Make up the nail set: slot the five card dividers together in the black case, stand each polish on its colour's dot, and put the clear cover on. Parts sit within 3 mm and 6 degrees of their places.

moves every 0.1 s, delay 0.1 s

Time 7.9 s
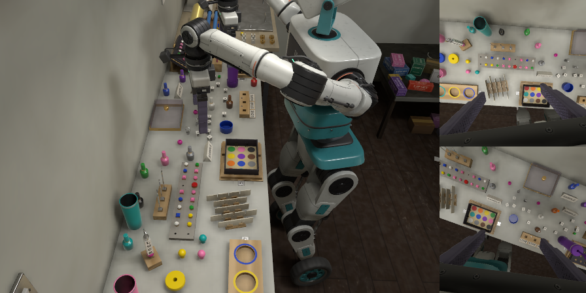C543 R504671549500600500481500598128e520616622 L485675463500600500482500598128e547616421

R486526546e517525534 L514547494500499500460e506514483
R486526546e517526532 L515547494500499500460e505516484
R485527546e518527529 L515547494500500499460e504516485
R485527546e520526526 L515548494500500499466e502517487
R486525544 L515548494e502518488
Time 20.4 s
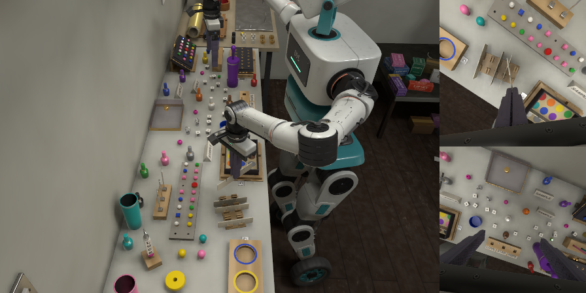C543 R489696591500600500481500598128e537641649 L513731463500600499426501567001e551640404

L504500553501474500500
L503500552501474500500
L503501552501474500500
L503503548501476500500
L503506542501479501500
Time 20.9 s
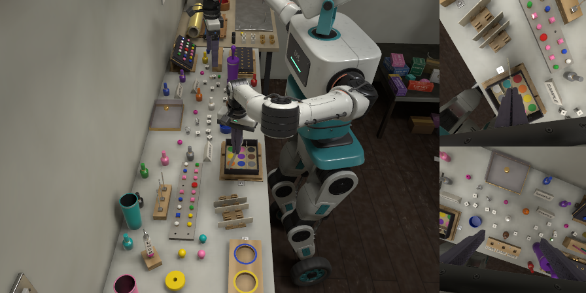C543 R489696592500600500481500598128e537641649 L514731489501600500405501530001e536638420

L502513531501482501500e484503529
L501519519501485500500
L500519509500490500500
L500515503
L500508500501499500500
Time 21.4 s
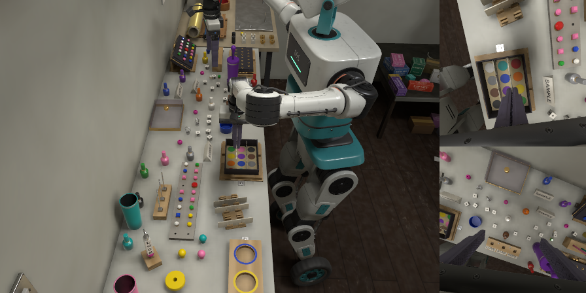C543 R489696592500600500481500598128e537640649 L515740502500600499400500503001e527642434

hold
hold
hold
L500503500
L501507500
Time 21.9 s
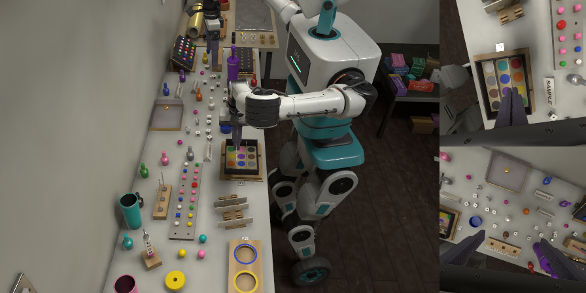C543 R489696592500600500481500598128e537640649 L515741501500600500400500503001e527643434

L501509500500499500500
L500509499
L499508499
L500507500
L500507500
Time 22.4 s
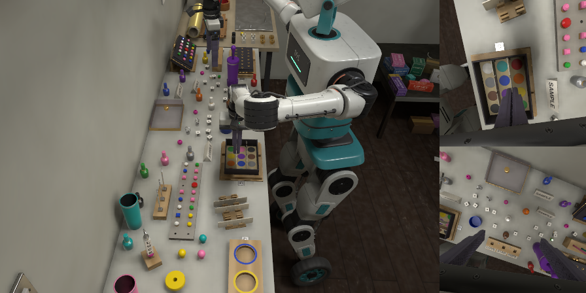C543 R489696592500600500481500598128e537640649 L515745501500600500400500502001e526645434

L500507500
hold
hold
hold
L500499500498500500500
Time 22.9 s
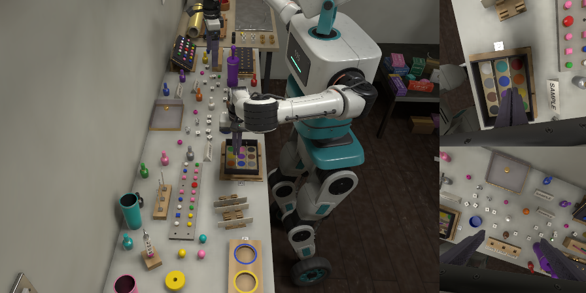C543 R489696591500600500481500598128e537640649 L515747501500600501400500502001e526646434

L501496500
L501494500498501500500
L501494500498502501500
hold
hold
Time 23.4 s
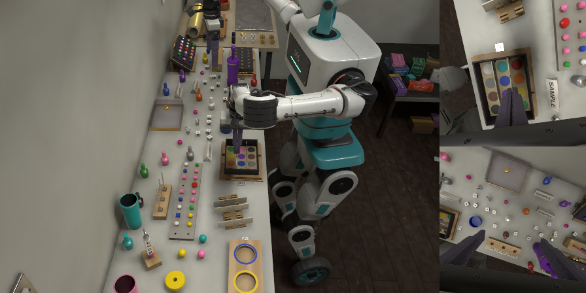C543 R489696592500600500481500598128e537640649 L515745501499600498400499504001e526645435

hold
L499501500500499499500
L499503501
L500504501500499500500
L500505500
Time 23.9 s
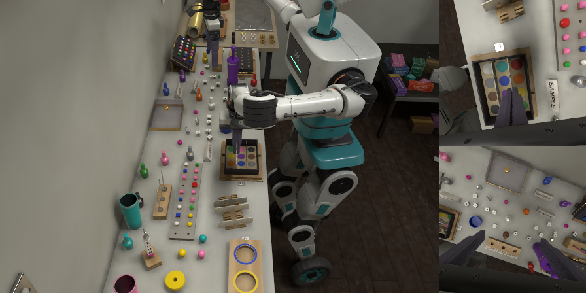C543 R489696592500600500481500598128e537640649 L515746502500600498400500502001e525645436

L500505500
L500504500
hold
L500501499
hold
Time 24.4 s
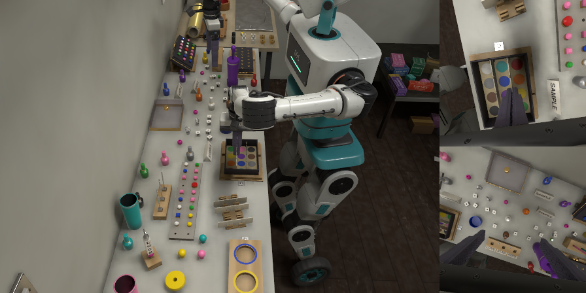C543 R489696592500600500481500598128e537640649 L515747502500600498400500502001e525646436

L500500500
L500501500
L500506500
L500510500
L500510500
L500508500500500500513
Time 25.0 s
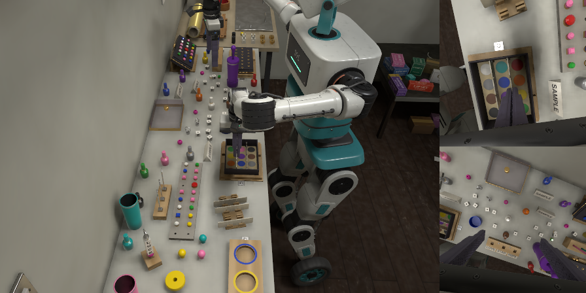C543 R489696592500600500481500598128e537640649 L515750501500600498400500502001e525648437

L500504501
hold
L500501500
hold
hold
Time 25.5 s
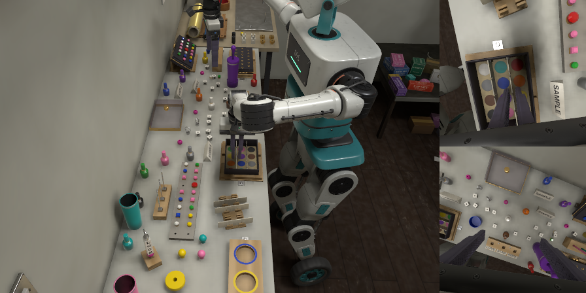C543 R489696592500600500481500598128e537640649 L515752501500600498400500502014e525649437

hold
L500489500
L500477499500503500500
L499468492501512500500
L497466482501521500500e513477479
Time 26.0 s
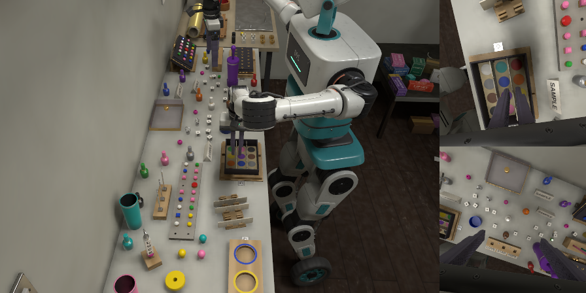C543 R489696592500600500481500598128e537640649 L515745501500600498400500506014e525646436

L495473469500527500500
L494484457500529499500
L494493451500530499500
L494498450500530500500
L493500451500530500500
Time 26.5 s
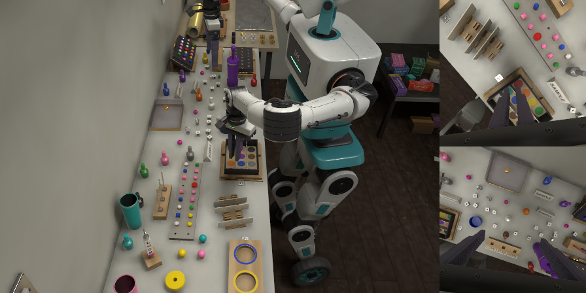C543 R489696591500600500481500598128e537640649 L512735480499600500417500555014e537639418

L493500451499530499500
L493502451499529499500e529502473
L493506453499529500500e527504477
L495513462499526500500e519509484
L497519472499522500500e511509491
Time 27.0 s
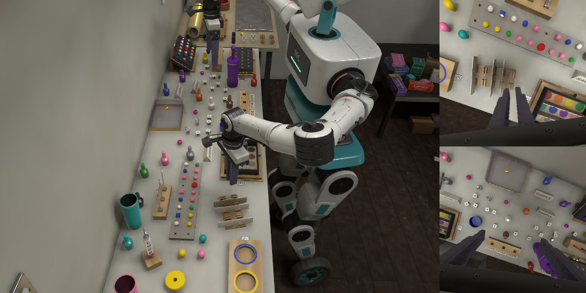C543 R489696592500600500481500598128e537640649 L509737454500600500458500591014e554642401

L498520484500517500500
L498517493500512500500
L500510498499506500500
hold
hold
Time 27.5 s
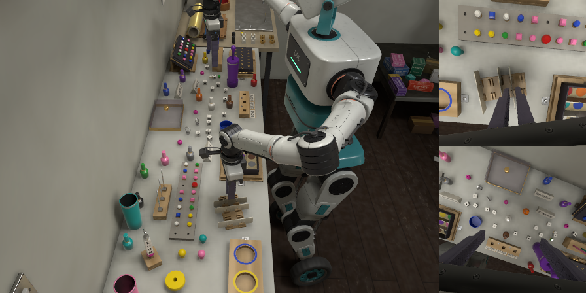C543 R489696591500600500481500598128e537641649 L509745448500600500480500598014e556646399

L499500500500500500500
hold
L500500500
L500501500
L500509500
L500517500
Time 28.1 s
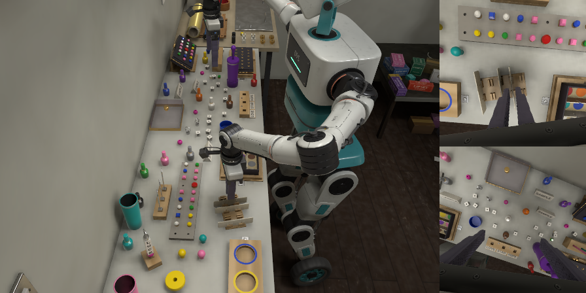C543 R489696592500600500481500598128e537641649 L509745448500600500480500598014e556646399

L501518499
L501514499500501500500
L501508500
hold
hold
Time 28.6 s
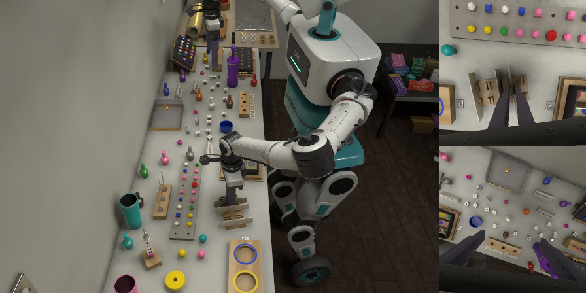C543 R489696592500600500481500598128e537641649 L509753447500600500481500598014e554650399

L500500500500500500486
hold
hold
hold
hold
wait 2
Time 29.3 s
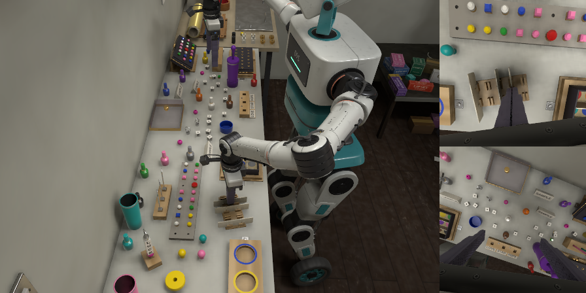C543 R489696592500600500481500598128e537641649 L509753447500600500481500598001e554650399

hold
L500492500
L500483500
L500473501
L501467505500502500500e505484499
L503465517500504500500e500480503
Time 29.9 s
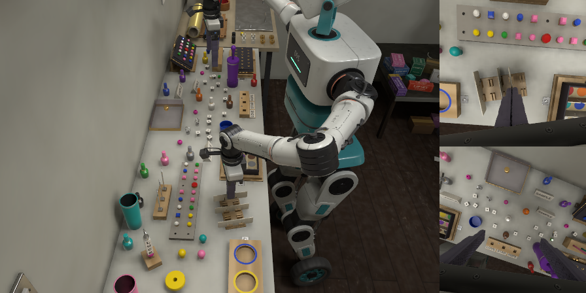C543 R489696592500600500481500598128e537641649 L509744448500600500481500598001e556647399

L507467530500504500500
L509476540500504499500
L510487547500505499500
L512495550500505500500
L512499551500505500500
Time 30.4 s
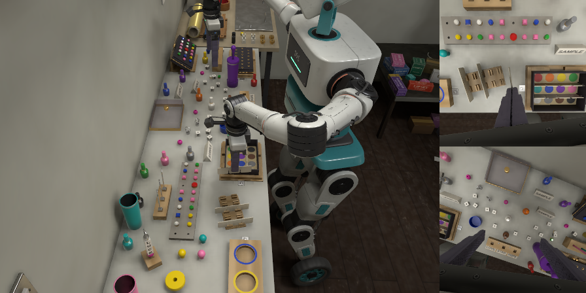C543 R489696592500600500481500598128e537641649 L513731468500600499490501599001e550639405

L512500551501505500500e470495535
L511501550501505500500e472495537
L510503546501505500500e475499538
L509507540501504500500
L507514528501503500500
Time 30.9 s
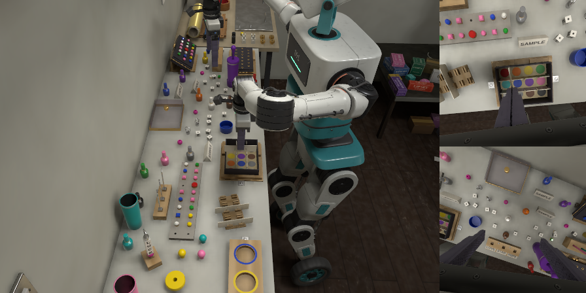C543 R489696592500600500481500598128e537640649 L518732495500600499499501600001e533637424

L504519518501503500500
L502519508
L500515502
L500508500
hold
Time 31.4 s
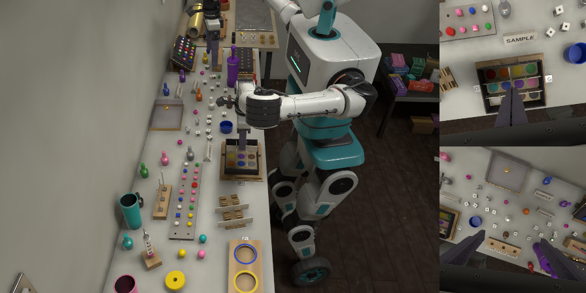C543 R489696592500600500481500598128e537640649 L520741501500600500502500600001e527642433

hold
L500503500
L500507500
L500509500
L500510500
L500511500
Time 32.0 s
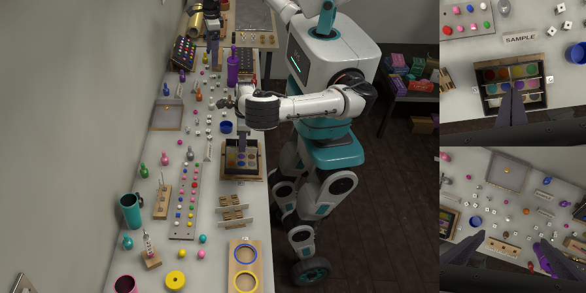C543 R489696592500600500481500598128e537641649 L520743501500600500502500600001e527644433

L500511500
L500511500
L500511499
L500510500
L500509500
